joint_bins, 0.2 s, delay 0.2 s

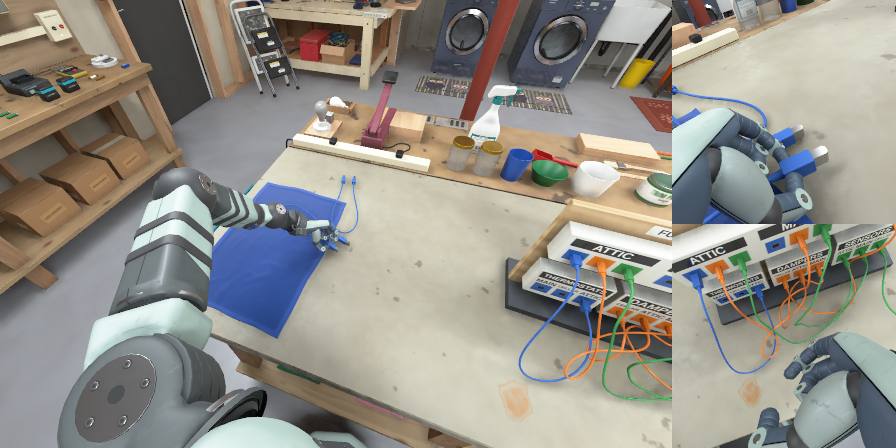R joints 160 23 -28 91 -35 -60 52, 466 -332 348, -20 79 -58, 59 -38 -72, 20, tips 14 17 90, 14 62 91, 5 37 63, -8 34 55. L joints 97 50 16 71 -31 -22 -30, 541 335 18, -7 -57 -82, -99 11 0, 4, tips 15 -27 91, 15 -48 92, 5 -38 52, -9 -36 47. Torso joints 828. Base. Head 33 48. Camera 121 44 680, 56 37 -74, 55 -84 0

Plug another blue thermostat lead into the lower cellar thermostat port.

128 128 128 128 128 128 128 64 128 128 128 128 128 128 128 128 128 128 128 128 131 128 127 130 129 128 128 0 128 128 128 128 128 128 128 128 128 128 128 128 128 128 128 128 128 128
